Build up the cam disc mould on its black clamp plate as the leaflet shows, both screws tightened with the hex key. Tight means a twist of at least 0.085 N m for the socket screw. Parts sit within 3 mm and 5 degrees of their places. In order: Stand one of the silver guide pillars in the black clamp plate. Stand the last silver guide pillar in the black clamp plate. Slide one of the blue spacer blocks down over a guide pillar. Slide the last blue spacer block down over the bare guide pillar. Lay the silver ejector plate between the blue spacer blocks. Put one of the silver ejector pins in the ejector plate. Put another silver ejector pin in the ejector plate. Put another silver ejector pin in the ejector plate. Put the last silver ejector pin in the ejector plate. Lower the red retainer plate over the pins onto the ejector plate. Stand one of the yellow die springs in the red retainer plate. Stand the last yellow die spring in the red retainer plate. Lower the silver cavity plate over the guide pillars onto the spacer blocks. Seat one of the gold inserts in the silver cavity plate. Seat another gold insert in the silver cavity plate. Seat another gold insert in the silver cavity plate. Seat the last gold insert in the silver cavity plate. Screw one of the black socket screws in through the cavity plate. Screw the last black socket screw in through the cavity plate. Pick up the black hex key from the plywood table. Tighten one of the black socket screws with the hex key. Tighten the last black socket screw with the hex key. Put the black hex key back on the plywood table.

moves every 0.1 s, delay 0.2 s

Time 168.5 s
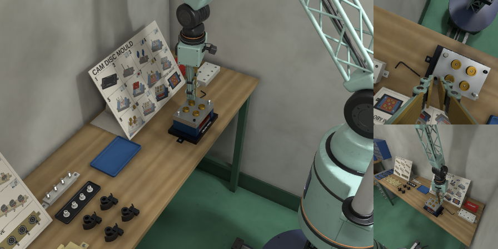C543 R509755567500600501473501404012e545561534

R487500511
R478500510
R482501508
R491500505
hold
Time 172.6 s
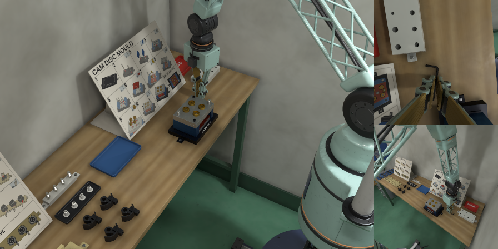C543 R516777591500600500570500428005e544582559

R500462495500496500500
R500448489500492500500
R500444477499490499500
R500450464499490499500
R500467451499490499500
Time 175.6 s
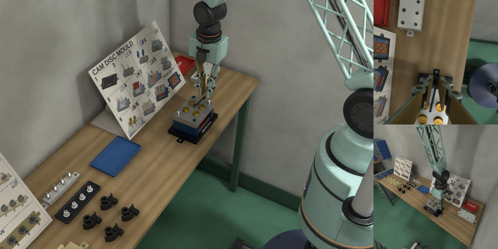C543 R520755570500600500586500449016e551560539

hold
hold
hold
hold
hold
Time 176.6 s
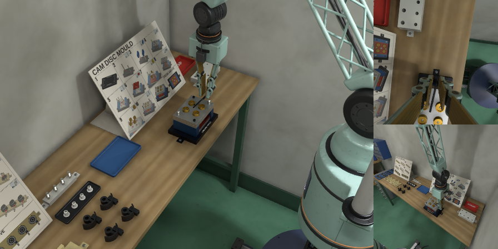C543 R520755570500600500586500449016e551560539

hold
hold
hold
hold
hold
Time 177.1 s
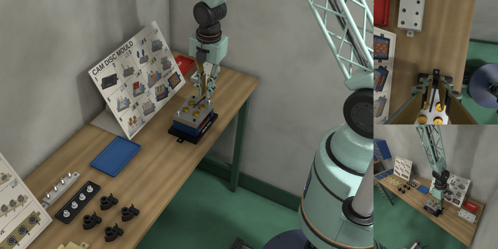C543 R520755570500600500586500449016e551560539

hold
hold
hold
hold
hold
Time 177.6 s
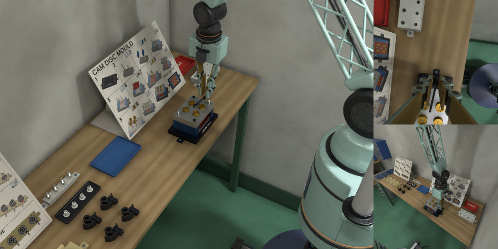C543 R520755570500600500586500449016e551560539

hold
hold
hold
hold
R501503500500500500503
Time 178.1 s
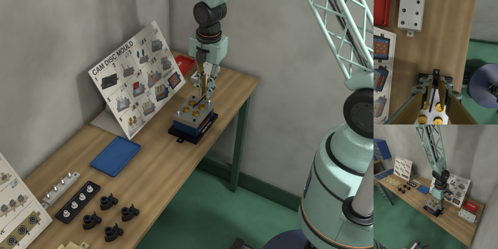C543 R520755570500600500586500449016e551560539

R501507499
R501509499
R501508499
hold
hold
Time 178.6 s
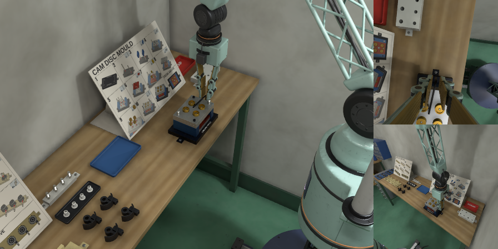C543 R521758570500600500586500449019e549562541

hold
R500500500500500500481
R500501500
hold
hold
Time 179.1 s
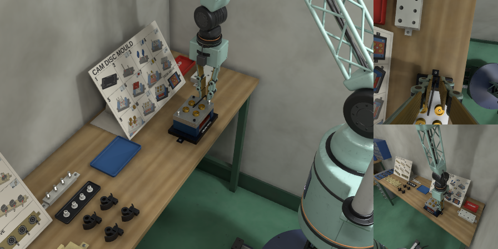C543 R521758570500600500586500449017e549562541

hold
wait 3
R500493500500495500500
R500485500500488500500
R500479500500476500500
R500478500500466500500
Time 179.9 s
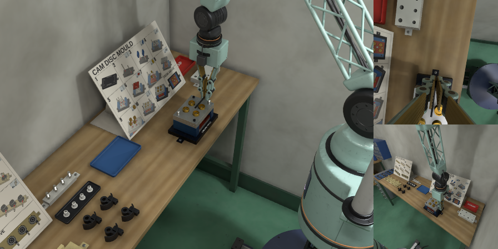C543 R521758570500600500587500451004e549562540

R500477500500461499500
R500476500500459499500
R498477500499459499500
R497477500499459499500
R495478499500459499500
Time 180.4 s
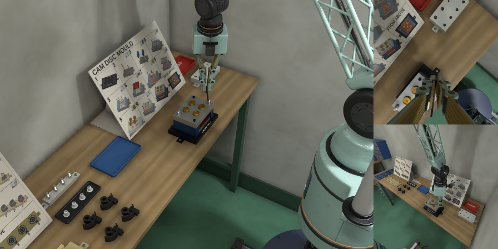C543 R521744570499600501598500517004e557552532

R493478498500458500500
R487482497500458500500
R482487497500457500500
R480498497500457500500
R483509497499457500500
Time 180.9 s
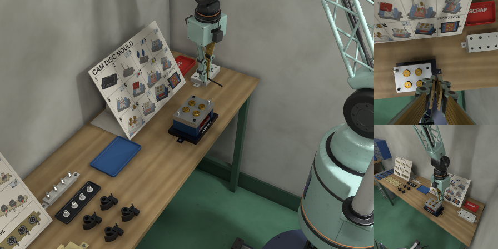C543 R516733569500600501558500581004e560547525

R487518498499458500500
R493521499500459501500
R498523499501460501500
R500523500501460501500
R500521500500468501500
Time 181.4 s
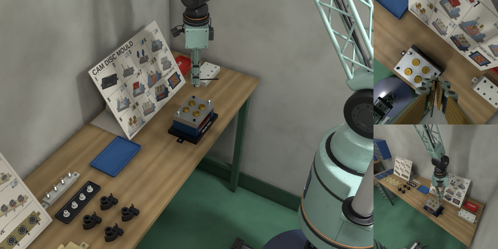C543 R510739568501600499491501600004e553552528

R500515500500482501500
R500508500500493501500
R500504500
hold
hold
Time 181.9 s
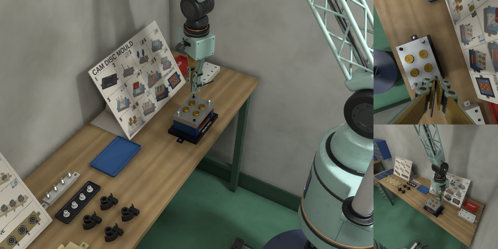C543 R510748568500600500447500585004e548558533

hold
R500501500
R500503500
R500505500
R500505500500503500500
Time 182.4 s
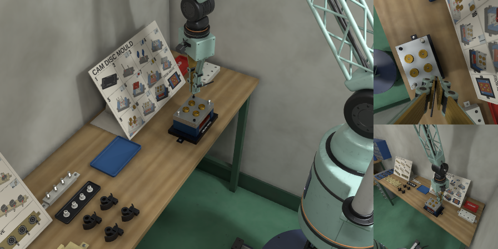C543 R510749568499600500447500585004e548558533

R500503500500517500500
R500501499500531500500
R500501499500539499500
R500501499500540500500
R500501499500540500500
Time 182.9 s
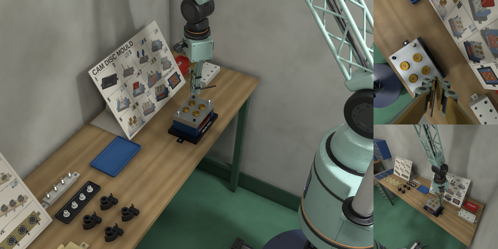C543 R510750567500600500483500599004e547559533

R500501499500537501500
R500501499500524500500
hold
hold
hold
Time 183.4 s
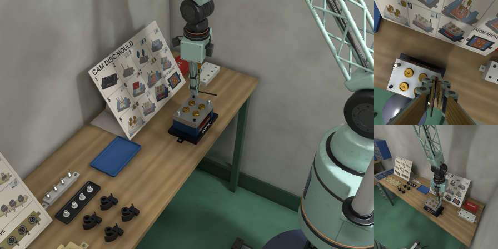C543 R510750567500600501533499594004e547559533

R500501500499516500500
R499501499499533500500
R499501499500540500500
R499501499501537500500
R499501499500523501500
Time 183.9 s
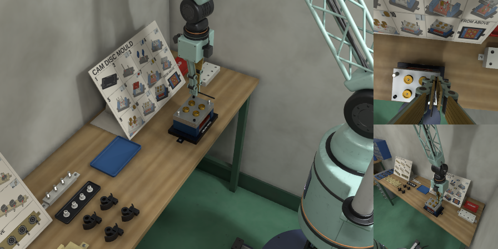C543 R510750567500600500566500575004e547559533

hold
R500501500499501500500
hold
hold
R500501500500516501500
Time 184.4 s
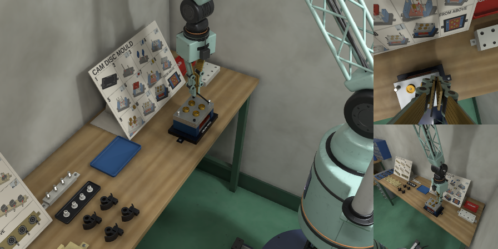C543 R509750566500600500580500560004e547559533

R499501499500533501500
R499501499500540500500
R498501500500537499500
R499501500499523500500
hold
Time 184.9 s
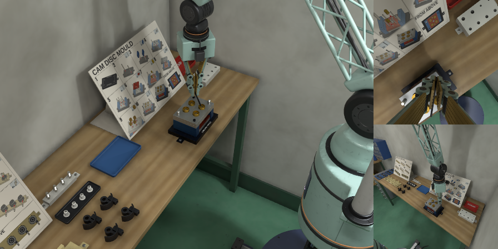C543 R509750566500600501598500519004e547559532

R500501500500501501500
hold
R500501500500500499500
hold
hold
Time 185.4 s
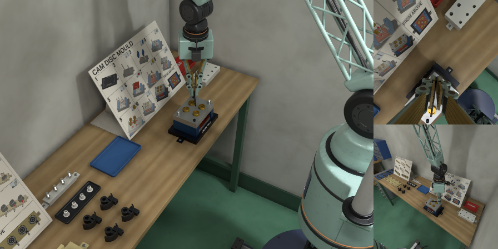C543 R509750566500600500600500505004e547559532

R499501500500516500500
R499501500500533500500
R499501500500540500500
R499501500499537501500
R499500500499523501500
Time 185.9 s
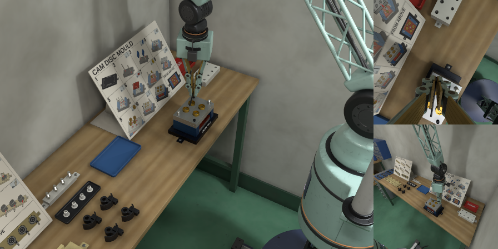C543 R509750566500600501594500467004e546559532

R500500500500509500500
hold
hold
R499500500499516500500
R499500501499533500500
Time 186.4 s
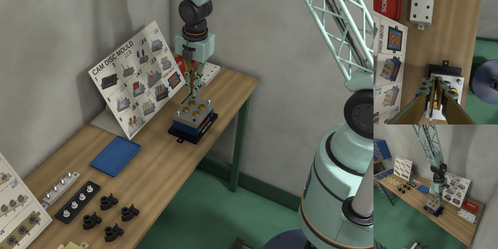C543 R508750566500600500585500448004e546559532

R499500501500540500500
R499500501501537501500
R500500500501523501500
hold
hold
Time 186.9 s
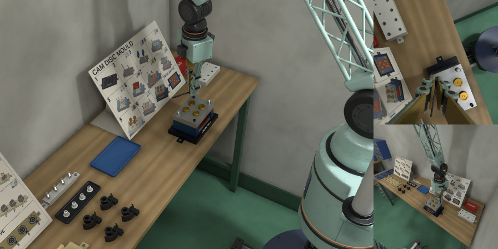C543 R508750567499600501543501410004e546559532

hold
R500500501500516500500
R499500501500533500500
R499500501500540500500
R500500501500537500500
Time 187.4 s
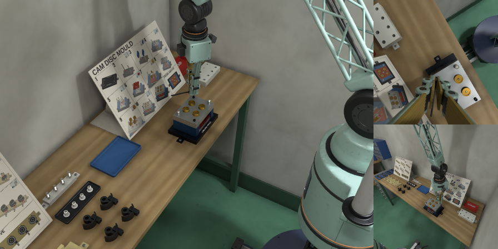C543 R508750567500600500520500402004e546559533

R500500501500523501500
R500500500500508501500
hold
hold
R500500501500509500500
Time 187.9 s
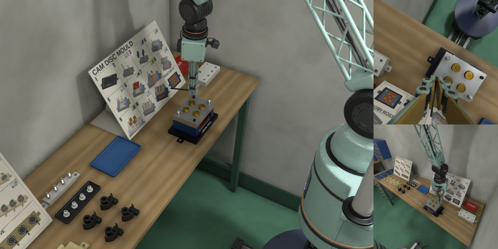C543 R508750567500600500485500401004e546559533

R500500501500519500500
R500500501500523500500
R500500501500521500500
R500500500501512501500
R500500500501504501500
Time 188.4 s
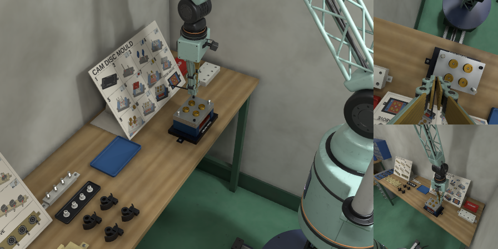C543 R508750567500600500456500410004e546560533

hold
hold
R500500500499498500500
R500499500500496501500
R500496500
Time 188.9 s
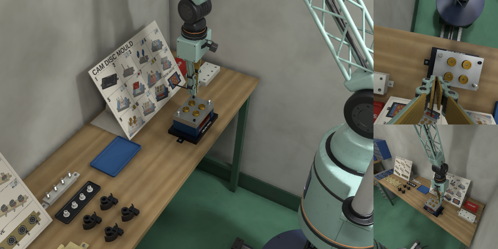C543 R508750567500600500454500411004e546559533

R500492500500498500500
R500487500500493500500
R500484500500485500500
R500482500500474499500
R500481500500464499500
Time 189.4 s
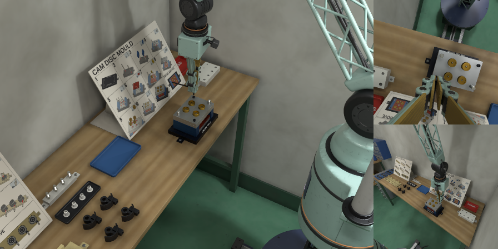C543 R508745567499600500466500406004e549556531

R500480500500459499500
R501481500500458500500
R500482500500458500500
R500481500500458499500
R500480499500458499500
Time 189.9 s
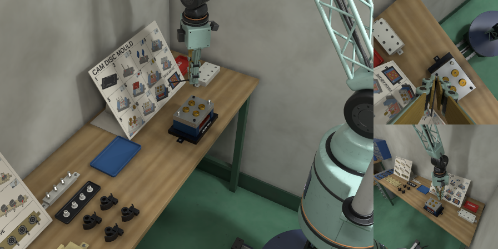C543 R508735567499600501538501407004e555550525

R501481500500458499500
R501487500499459500500
R501498499499459500500
R502508499500459500500
R502515499500458500500
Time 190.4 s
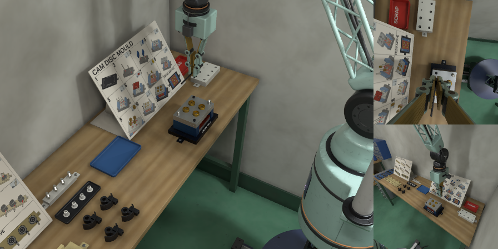C543 R509728567500600500592500461004e559546522

R501519500501458500500
R501520500500459500500
R501519499500459500500
R501519500501459500500
R501520500501458500500
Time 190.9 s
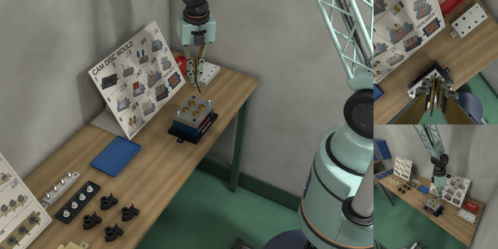C543 R509737567500600500593500536004e554551527

R501519499501458500500
R501518499500462500500
R500515500500475500500
R500511500500489500500
R500506500500497501500
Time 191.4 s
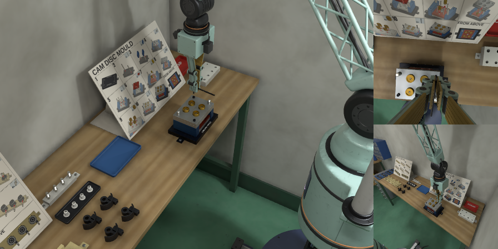C543 R510746567500600500552500585004e549556530

hold
hold
hold
R500502500500500499500
R500504500
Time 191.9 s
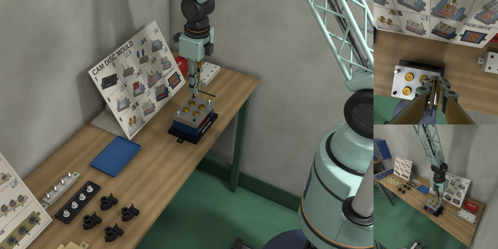C543 R510748567499600500548500588004e548557532

R500505500
R500504500500502500500
R500503500500516500500
R499502499500532500500
R499500499500539500500
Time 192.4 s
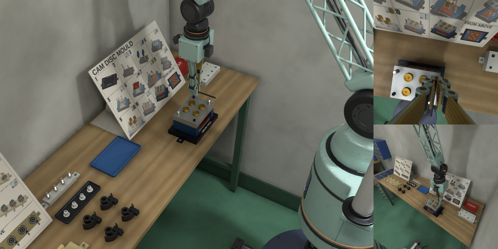C543 R510750567500600500555500583004e547559533

R499500499500539501500
R499500500500540501500
R499500500500537500500
R499500500500523500500
R500500500500508500500
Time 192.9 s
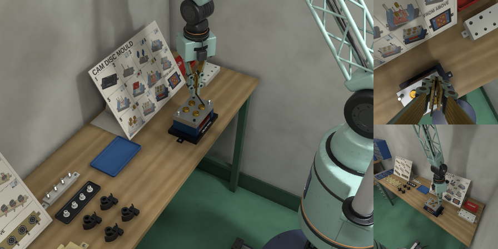C543 R509750566500600500595500532004e547559532

R500500500
hold
R500500500500503500500
R499500500500517500500
R499500500500531500500
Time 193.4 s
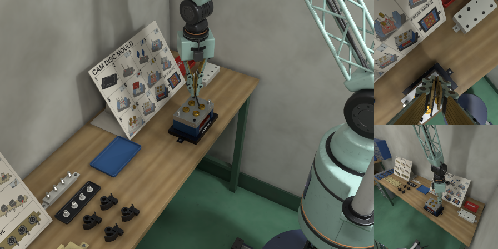C543 R509750566500600500598500517004e547559532

R499500500500538500500
R499500500500537501500
R499500500500523501500
R500500500500508500500
R500500500
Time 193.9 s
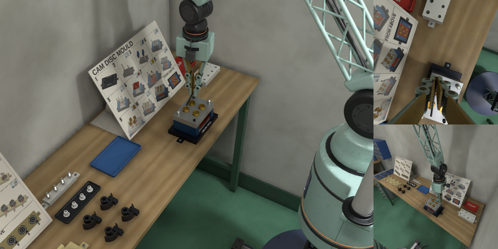C543 R509750566499600500592501462004e547559532

hold
R500500500499503500500
R500500501499517500500
R499500501500532500500
R499500501501538500500
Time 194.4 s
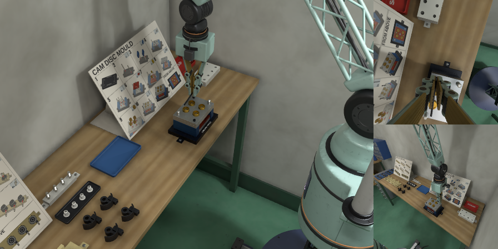C543 R508750566500600499588500452004e546559533

R499500501501537500500
R500500500500523501500
R500500500
R500500500500502500500
hold
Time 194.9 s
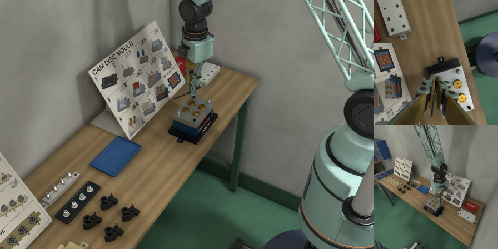C543 R508750567498600500555501417004e547559533

hold
R500500500500510501500
R500500500500521501500
R500500501500526499500
R500500501500525498500
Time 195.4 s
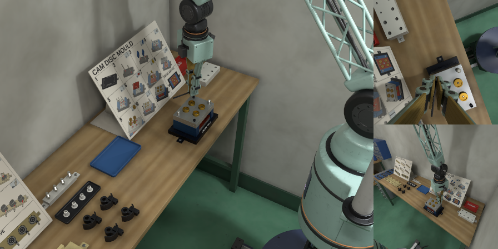C543 R508750567499600500541501409004e547559533

R500500500500516500500
R500500500500506501500
hold
hold
R500500500500497499500
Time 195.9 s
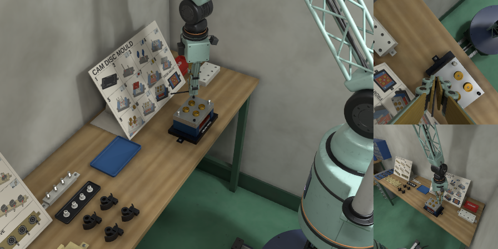C543 R508750567500600501520501402004e546559532

R500498500500493501500
R500495500500494501500
R500491500499497500500
R500486500500494499500
R500483500500486500500
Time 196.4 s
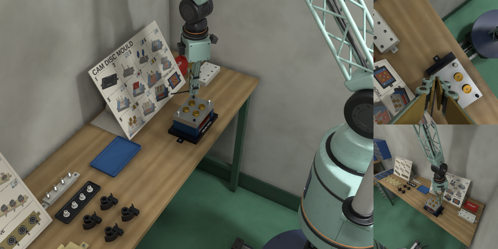C543 R508749567499600500527500404004e547558532

R500479499500474500500
R500477500500465500500
R500475500500460499500
R501475499500459499500
R500476498499458499500
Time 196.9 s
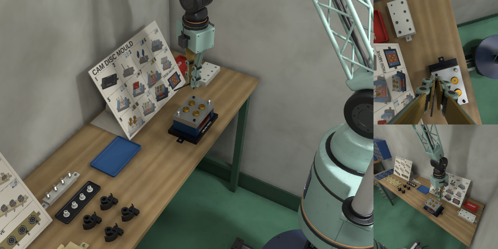C543 R508739567499600501564501423004e552553527

R500476496499458499500
R500477492500458499500
R501480487500458500500
R501489482500457500500
R501499478499457499500
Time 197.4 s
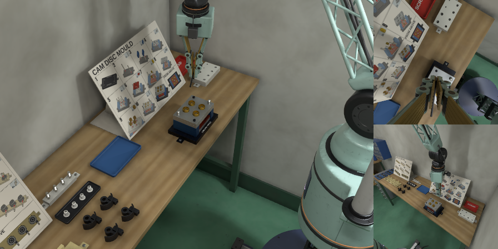C543 R508725563500600501600500499004e560544518

R500507477499458499500
R501510477499458500500
R502513478499458500500
R501514479499458500500
R501515480499458500500
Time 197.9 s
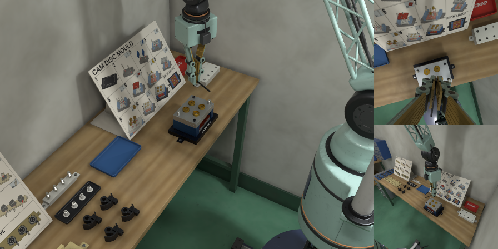C543 R509728551500600501571500570004e558543513

R501515480499458500500
R501516480500458500500
R501517481500457500500
R502517482499457500500
R501517482499458501500
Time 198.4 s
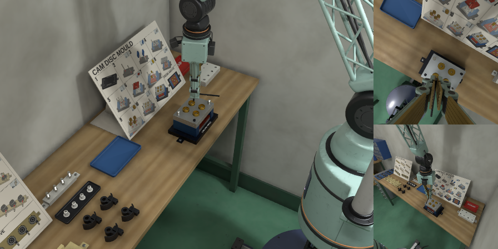C543 R509737541501600501500499600004e551546511

R501520485499458500500
R501521489500460500500
R500518494499473500500
R500513497499488500500
R500507500
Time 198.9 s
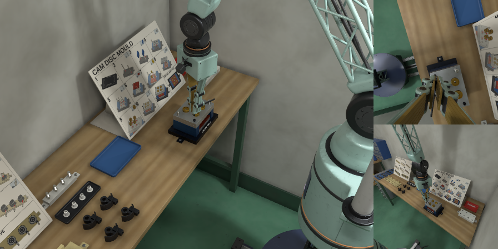C543 R509747534500600500435500576004e543551513

hold
hold
hold
R500502500501499500500
R500504500
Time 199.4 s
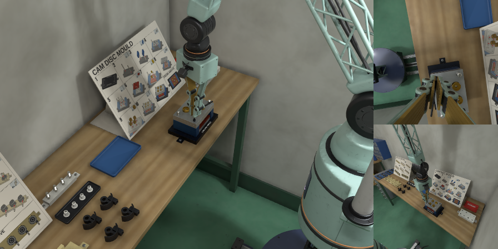C543 R509748534500600500433500575004e542552514

R500505500
R500504500500503500500
R500503499500517500500
R501503499500531500500
R501502499500538500500
